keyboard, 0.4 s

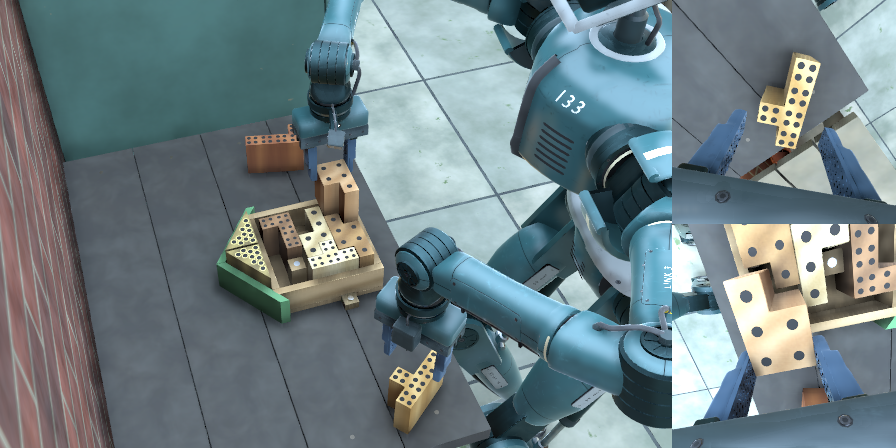R -5 1010 1075, 0 100 -1, -95 0 -33, 50. L 112 1028 714, 0 100 1, 83 1 -56, 67. Base. Camera 1147, 0 73 68, 100 0 0

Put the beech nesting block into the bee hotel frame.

R> a2 f4 s2 x10
